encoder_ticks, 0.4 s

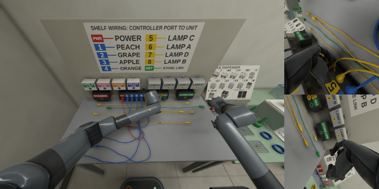R joints -21 42 7 129 9 -57 0, 480 -464 142, 26 -53 -81, 96 22 17, 16, tips 17 24 107, 26 68 109, 6 44 75, -13 41 67. L joints 48 10 -62 76 12 -59 -33, 651 -91 56, 72 35 -59, -12 91 40, 1, tips 16 -31 109, 25 -54 108, 6 -45 63, -14 -43 57. Torso joints 698. Base. Camera 132 -2 617, 71 -2 -70, -3 -100 0
1806,2520,2133,3521,2149,1395,2044,16,17,24,107,26,68,109,6,44,75,-13,41,67,2593,2160,1345,2909,2183,1382,1676,1,16,-31,109,25,-54,108,6,-45,63,-14,-43,57,698,0,0,2048

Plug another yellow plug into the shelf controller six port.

1805,2520,2134,3521,2149,1396,2044,16,17,23,108,26,68,109,6,44,75,-13,41,67,2592,2158,1345,2935,2177,1356,1682,9,16,-25,109,25,-62,108,6,-44,65,-14,-42,59,698,0,0,2048
